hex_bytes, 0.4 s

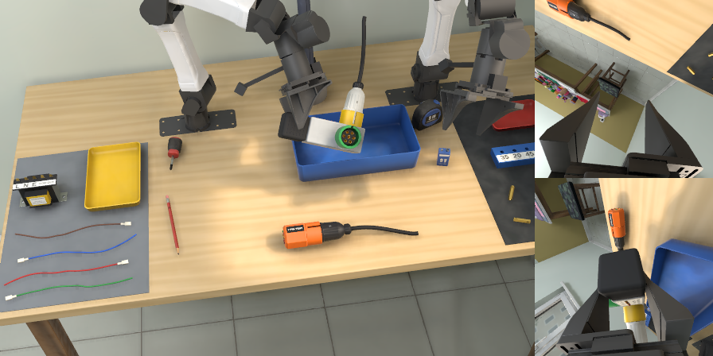R 3 1064 1090, 30 70 -65, -20 71 67, 56. L 336 1003 1002, -21 77 -60, 93 34 10, 75. Camera 1250, -4 75 66, 100 6 0

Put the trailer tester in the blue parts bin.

74294B7C0436638A4D63E7A586980E7DB7CC7BE003
